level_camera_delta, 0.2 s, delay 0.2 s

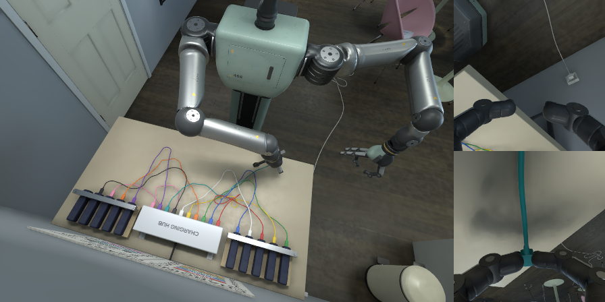R 287 930 425, 36 91 20, -38 -6 92, 7, tips 0 -15 129, 23 103 129, 0 10 131, -23 103 129. L 632 827 354, -19 97 -15, 59 -1 -81, 25, tips 0 22 129, 23 -102 129, 0 -21 131, -23 -103 129. Base. Camera 966, 4 89 46, 100 -5 0

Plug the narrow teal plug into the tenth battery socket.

R432473485500535499493t500519487i500500500m500473478r500501500 L500500500500500500501t500501500i500500500m500500500r500500500 B500500500
